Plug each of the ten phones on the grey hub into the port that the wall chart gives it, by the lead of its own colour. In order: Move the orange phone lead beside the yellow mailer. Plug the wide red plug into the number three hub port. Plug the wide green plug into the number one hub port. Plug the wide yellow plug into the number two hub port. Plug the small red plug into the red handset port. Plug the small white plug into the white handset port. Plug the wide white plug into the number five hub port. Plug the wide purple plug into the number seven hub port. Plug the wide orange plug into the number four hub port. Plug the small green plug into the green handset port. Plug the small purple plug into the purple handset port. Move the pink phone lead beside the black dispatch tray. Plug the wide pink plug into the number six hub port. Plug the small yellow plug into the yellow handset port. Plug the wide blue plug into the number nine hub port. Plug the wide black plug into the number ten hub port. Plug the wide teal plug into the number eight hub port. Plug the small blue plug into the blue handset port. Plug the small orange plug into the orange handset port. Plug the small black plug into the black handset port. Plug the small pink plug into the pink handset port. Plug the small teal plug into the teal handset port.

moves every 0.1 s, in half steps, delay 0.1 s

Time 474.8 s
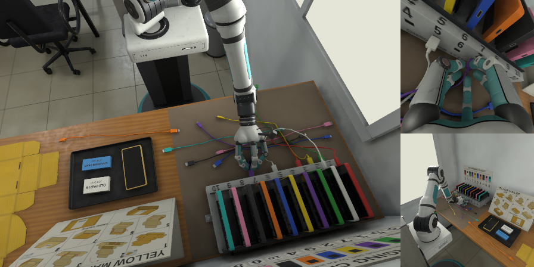C567 R543685297511550414404527504026t500479647i520494646m512517647r487517647l480493646e499564383

R498498500t500504500i497501500m498497500r503497500l503501500
R498500500t500505500i496501500m497496500r503496500l504502500
R498502500t500505500i495501500m497496500r503495500l505502500
R496502499t500505500i495501500m497495500r503495500l505502500
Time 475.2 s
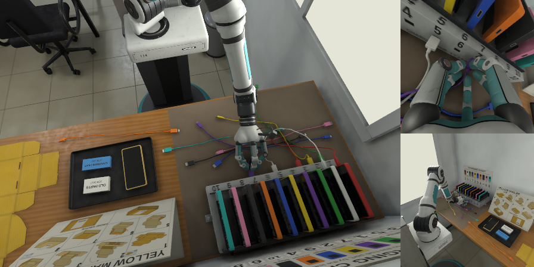C567 R543685297511550414404527504020t500483647i518494647m511515647r490515647l482494647e499564383

Rt500505500i495501500m497495500r503495500l505501500
Rt500505500i495502500m497495500r504495500l505501500
Rt500506500i495502500m499499499r504494499l505502500
Rt500506500i495502500r504494499l505502500
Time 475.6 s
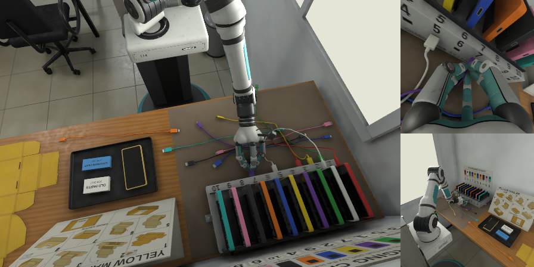C567 R543686297511550414404527504009t500488647i513496647m508511648r493511648l487496647e499564383

Rt500506499i494502499r505492501l506502499
Rt500507499i492502501r505492500l508503501
Rt500503499i491502501r506491498l509503501
Rt500504498m499498499l506502497
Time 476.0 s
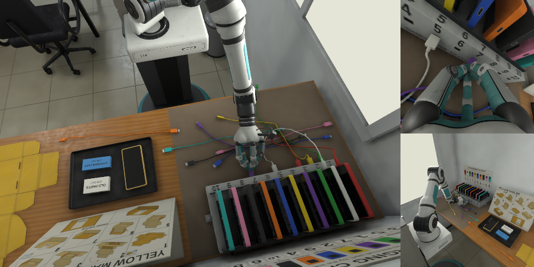C567 R543686297511550414404527503006t500492649i510498650m508512647r494509652l489496650e499564383

Rt500509495i489502493m496494497r508488494l511504492
R499500496t500511494i486503490m494491495r510485491l514505490
Rt500512493i485503489m493490494r511484490l515505490
R495500497i484504490m493490494r512483490l516505490
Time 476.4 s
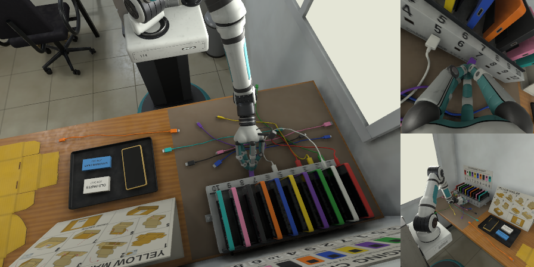C567 R543685297511550414404527503004t500492648i509499650m507511646r495508651l491497649e499564383

R493498496500496500500t500513493i483504489m492489493r512482489l517506489
R493498496500492500500i482504488m492488492r513481488l518506488
R490498494500492500500t500514492i480505488m491487491r514480487l519507487
R490498492500492498500t500515491i480505487m490486490r515479486l520507486
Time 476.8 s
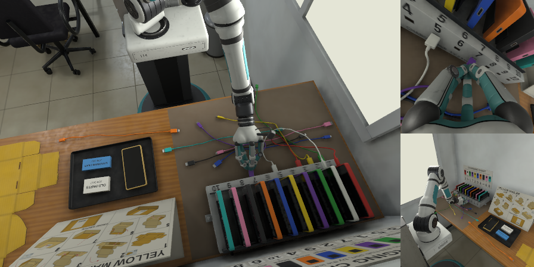C567 R543685297514550415404527500004t500492648i509499649m507510646r495507651l491497649e498564382

R489498490500492498500t500516490i478505486m490485489r516478485l521507485
R492498492t500517490i477506485m489484489r516477484l522508485
hold
R496500493r516477484l522508485
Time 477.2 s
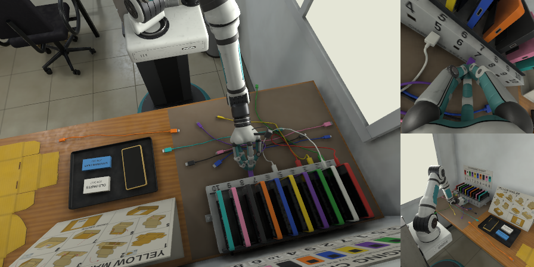C567 R542685297518550415404527495003t500492648i509499649m507510646r496507651l492497649e497563381

Rm489485488
hold
R496500491t500519488i475507483m487483486r517475482l523509483
R495502489t500520488i475507482l524509482
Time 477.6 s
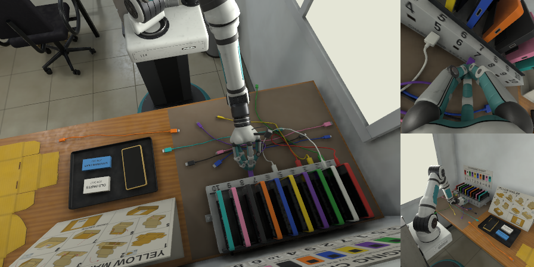C567 R542685297518549415404527495003t500492648i509498649m507510646r496507651l492496649e496563381

R497502488r517474481
R497502488
R495502487
R496504484
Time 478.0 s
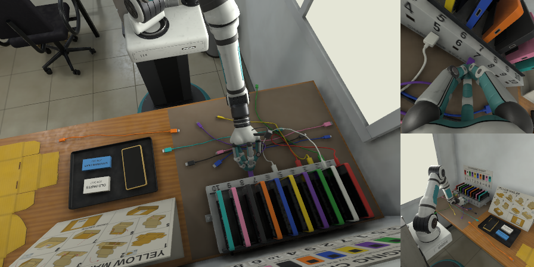C567 R541685296518549415404527495003t500492649i508498649m507510646r496507651l492496649e496563381

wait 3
R498504484
R498504482
hold
R498506482
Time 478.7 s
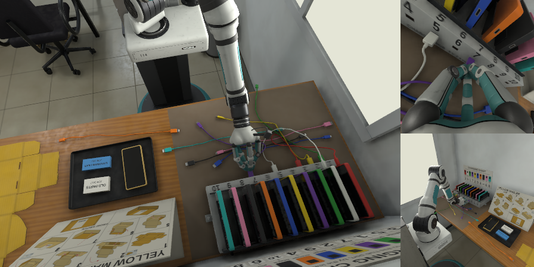C567 R541685296519549415404527495003t500492649i508498649m507510646r496507651l492496649e496563381

hold
hold
R499504486
R498502490
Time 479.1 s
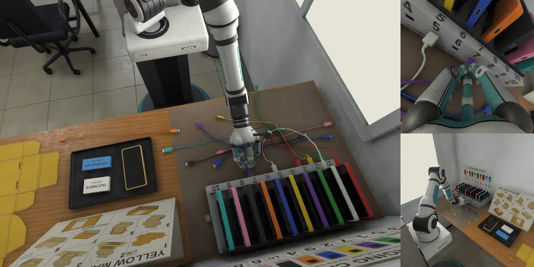C567 R541685296519549415404527495003t500492649i508498649m507510646r496507651l492496649e496563381

R499502494
R498500499
R496500501
R497498505
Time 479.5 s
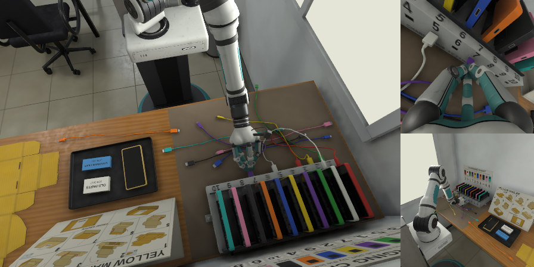C567 R541685296518549415404527495003t500492649i508498649m507509646r496507651l492496648e496563381

hold
hold
hold
hold
hold
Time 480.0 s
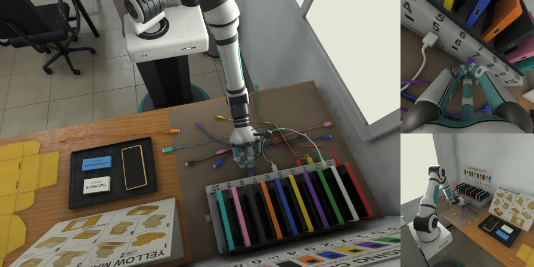C567 R541685296518549415404527495002t500492649i508498649m506508646r496507651l492496648e496563381

R496500507t500523485i471509478m486481483r520471477l528510478
R496500509t500524484i470509477m485480483r521470476l529511477
R497500511
R495500514m485481483
R493500514
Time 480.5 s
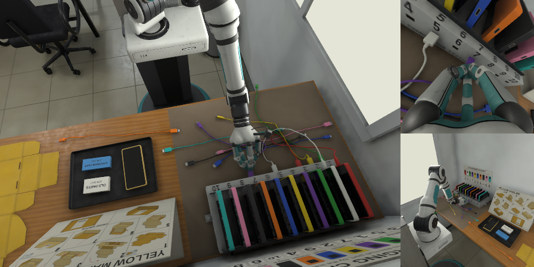C567 R541685297518549415404527495000t500492648i508497649m506507645r496506651l493496648e496563382

R495500514t500519488i476509483m489486488r517476482l523509483
Rt500515491i481507488m492490492r513481487l518507488
Rt500511494i488505492m496495496r509487492l512505492
Rt500510494i488504493m496495496r508487492l512504493
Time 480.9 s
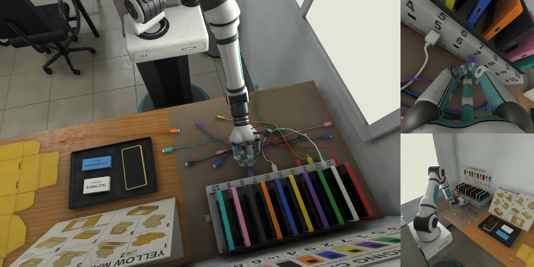C567 R541685297518549415404527496001t500492648i508497649m506508646r496507651l492497649e497562382

hold
Rt500510494i486504492m494493495r510485491l514504492
Rt500511493i485504491m494491494r511483490l514504491
Rt500512493i483504490m493490493r511482489l516505490
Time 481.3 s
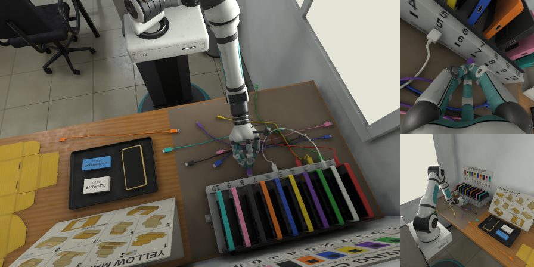C567 R541685299518550415404527496003t500493648i509498649m507509646r496508651l492498649e497562382

Rt500513492i482505489r512481488l517505489
R496498501500498500500t500515492i481505488m492489492r513480487l518506488
R496498501494494499500t500515491i480506487m491488491r514479486l519506487
R494498501489492499500t500516490i479506486m490487490r515478485l520507486
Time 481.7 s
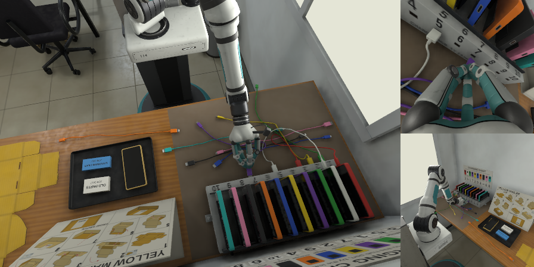C567 R541685298519549415404527494002t500493648i509498649m507509646r496507651l492497648e496563382

R494500501487490497500t500516490i478507485m490486489r516477484l521507485
R496500501487488497500t500517490i477507485m489486489r517476483l522507485
R499500502491492498500
R499498502
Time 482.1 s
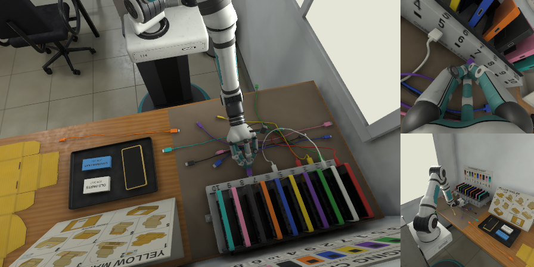C567 R540685298525542413405528486001t500493648i507497648m506508645r495507651l492498648e497564380

Rl522507484
hold
hold
R500496502499500504500
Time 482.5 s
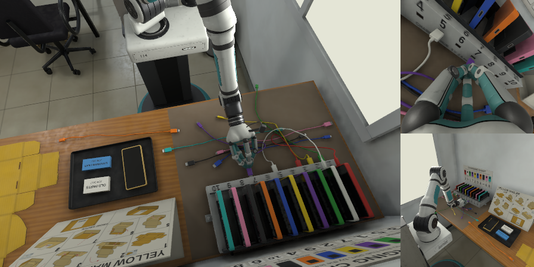C567 R540685298526541413405528484001t500493648i507497649m506508645r495507651l492498648e497565380

R502496501498500509500
R502496500498500507500
R499498496
R499498494i477507484
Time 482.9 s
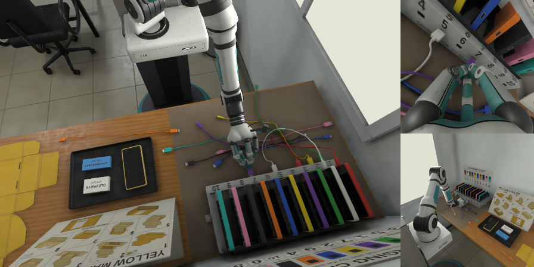C567 R541685298525541412404523484001t500493648i508498649m506508645r495507651l492498648e497565380

R498498492t500518489i476507483m489485488r518475482l523507483
R499498494t500520487i473508480m488483486r520473479l526508481
Rt500522485i470509477m486481483r521471476l528509478
Rt500523484i469509476r522470475l529510477
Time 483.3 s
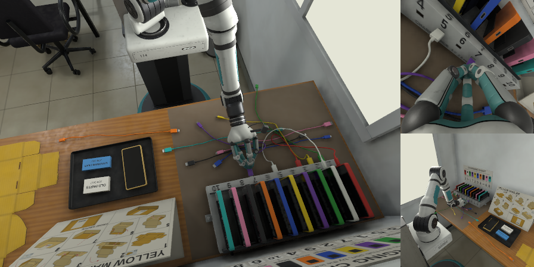C567 R541685298525541412404523484000t500493648i509498649m505507645r496506651l493497648e497565380

Rm487481483
Rl529509477
hold
hold
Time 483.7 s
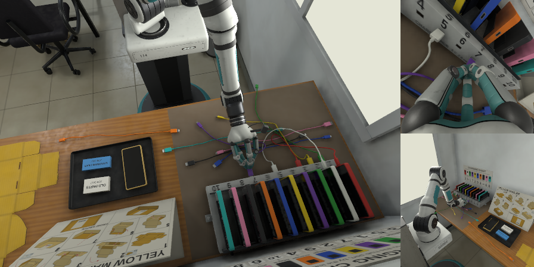C567 R541685298525541412404523484000t500493648i509499649m505507645r496506651l493498648e497565380

R501498494500500502500
R500498492
R500498490
R499498488500502502500
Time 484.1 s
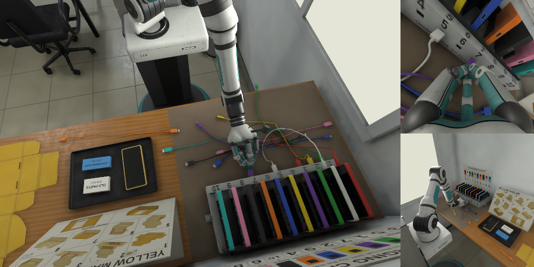C567 R541685298524541412404522484000t500493648i509499649m505507645r496506651l493498648e497565380

R499498486499502502500t500522485
R501498485
R500500484500500502500
R500500484500500502500r522470475
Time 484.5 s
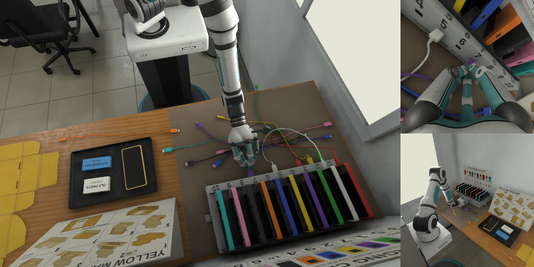C567 R541685297523541412403520484000t500493648i509499649m505508645r496506651l493498648e498566380

hold
R500498490
hold
hold
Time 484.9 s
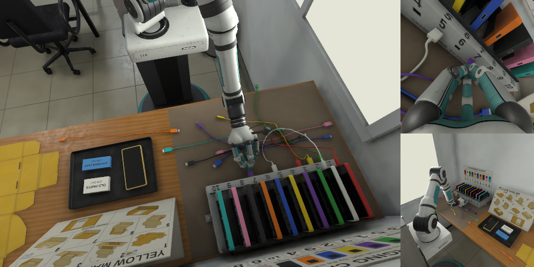C567 R541685296523541412403519484000t500493648i509499649m505507645r495506651l493498648e497566379

hold
R501500487
R501500485
R502498485
hold
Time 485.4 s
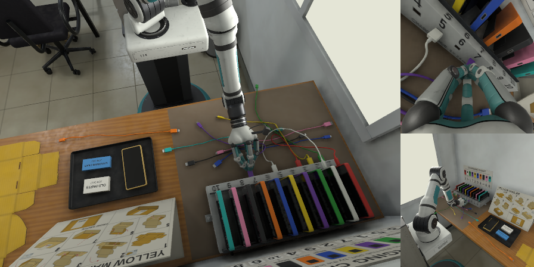C567 R541685296523541412403519484000t500493648i508499649m504508645r495506651l493498648e497566379

hold
R500498490i470508478r522470476l528508478
R499498496t500509492i483504486m495491491r513482486l515504487
R500498498t500485499i510495497m509511500r497504496l487495499
R498498500t500469500i528490499m518524502r482525497l474491500
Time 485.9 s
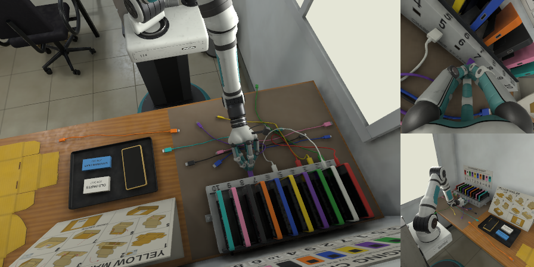C567 R541685296523541412403520484000t500493647i508498648m505508644r495506651l492498648e497566379

R498496507t500467500i533489500m519525503r482526495l467490500
R497494513t500476500i525492501r480528497l467490499
R496494516t500490499r490514498l472492497
R496494517r496506500l474493498
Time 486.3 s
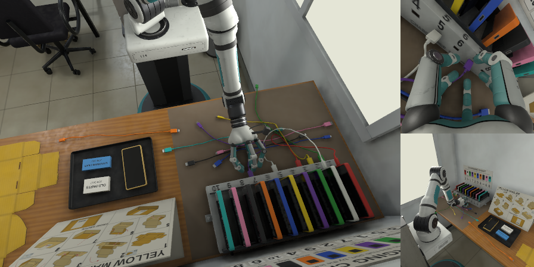C567 R541684296523541412403520484062t500460647i538488647m523531646r478531646l471489644e497564380

R495492522r499501501l475495500
R494486524l477496501
R493476529l480498502
R492468533l484499502
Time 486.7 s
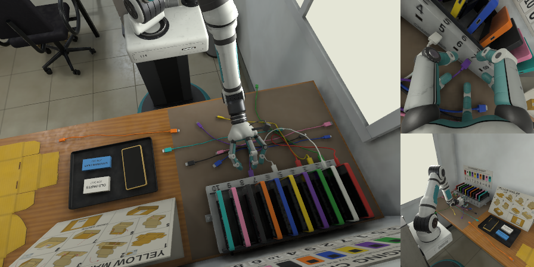C567 R541681299523541412403520484068t500458646i540487647m524533647r475534646l455484643e496561383

R491462537l491500502
R490456535l509503502
R491452529l516503502
R493454522l516503501
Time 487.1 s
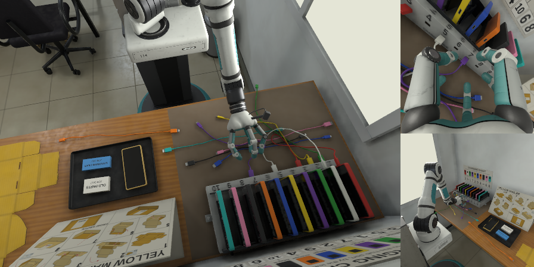C567 R539674306523541412403520484068t500458646i540487647m524533647r475534646l444484646e493555389

R495470514
hold
hold
R498498500
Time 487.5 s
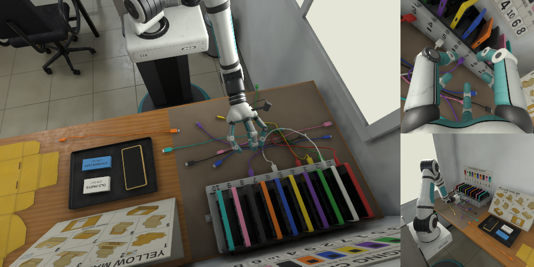C567 R539668309523542412403520484068t500458646i540487647m524533647r475534646l459487647e489550393

R497496503500502498500
R489496505503510489500
R480496509509522477500
R466496514514536464500
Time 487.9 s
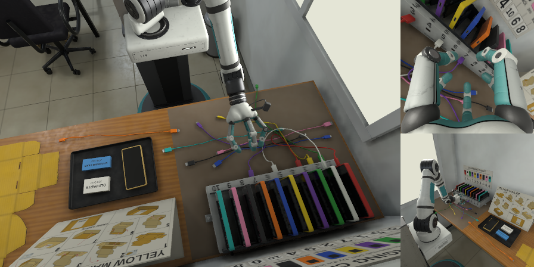C567 R537667310521542412404525490068t500458646i540487647m524533647r475534646l460487647e489549394

R459494516518548454500
R453496520520556448500
R451496520519560442500
R449496519515562443500
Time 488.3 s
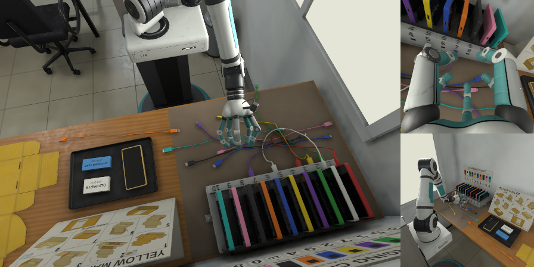C567 R529667313507548413418553523068t500458646i540487647m524533647r475534646l460487647e487547397

R450496516513564443500
R450498516511566444500
R450498516509566444500
R452498516507566447500
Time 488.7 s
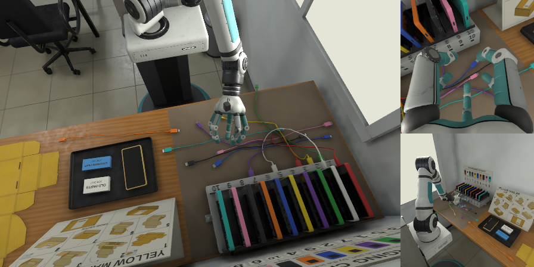C567 R518667317489558419467575558068t500458646i540487647m524533647r475534646l460487647e483544400

R454498513507568447500
R454498513505568447500
R454498513502570450500
R454500515501572452500
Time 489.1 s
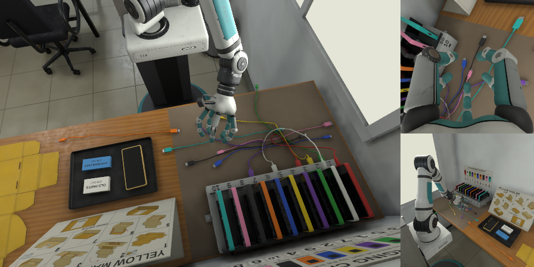C567 R508667320477569431531572562068t500458646i540487647m524533647r475534646l460487647e478541402

R456500513501572452500
R456500513501572452500
R456500513499572455500
R456502513498574459500
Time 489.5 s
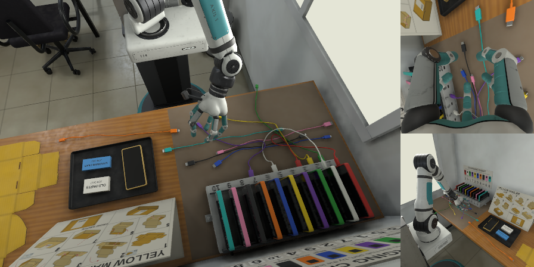C567 R497668324470580448585547524068t500458646i540487647m524533647r475534646l460487647e471538402

R456502513499576461500
R456504513499576461500
R456506513499578463500
R458506512498578466500
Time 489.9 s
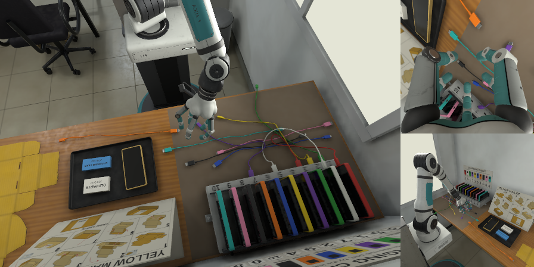C567 R489669327470588462595523477068t500458646i540487647m524533647r475534646l460487647e467537402

R460508512498578467500
R460510514499580469500
R460510514499582469500
R460512514499582471500
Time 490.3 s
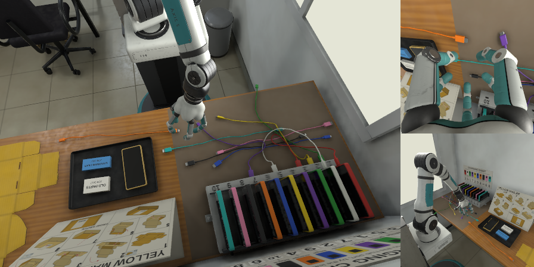C567 R481672330475594478567500426068t500458646i540487647m524533647r475534646l460487647e462536402

R460514514500580475500
R465516515501574479500
R468516514502568481500
R468516514503552487500
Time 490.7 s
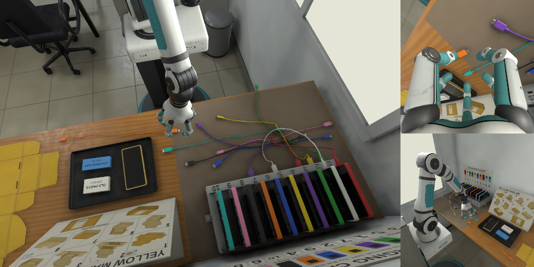C567 R473675333484598490511492401068t500458646i540487647m524533647r475534646l460487647e458536400

R466518514507534494500
R472516513506518499500
R480510509504508499500
R489504507
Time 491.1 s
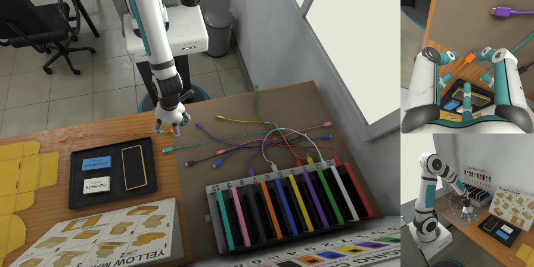C567 R467679336488599498481496402068t500458646i540487647m524533647r475534646l460487647e456537397

hold
hold
R498498500
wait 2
R491512496500502500500
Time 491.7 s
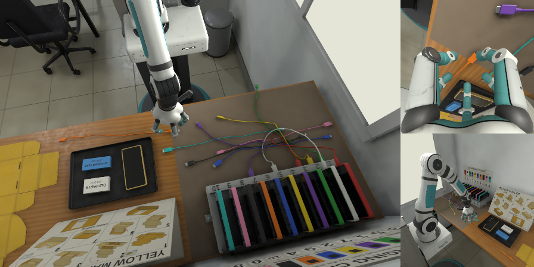C567 R466680336489599499481497402068t500458646i540487647m524533647r475534646l460487647e456537397

R485526491499504502500
R485528489499504502500
R488522495500504500500
R493520498
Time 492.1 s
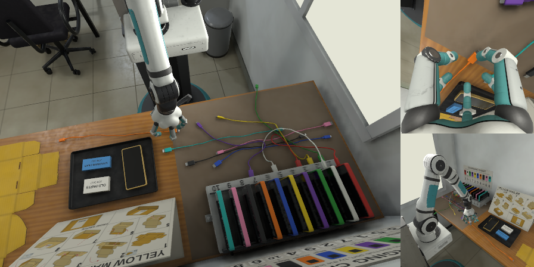C567 R463685334487599499478496402068t500458646i540487647m524533647r475534646l460487647e456539391

R496520501
R499520502
R499516502
R497514503
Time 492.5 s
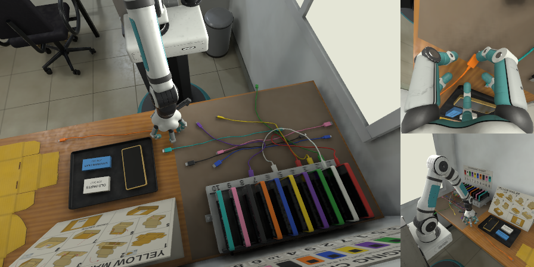C567 R463688334488599499478496403068t500458646i539487645m524533647r475534646l460487647e457541388

hold
Ri504500503
hold
Rt500501500m499499500r501499500l502501500
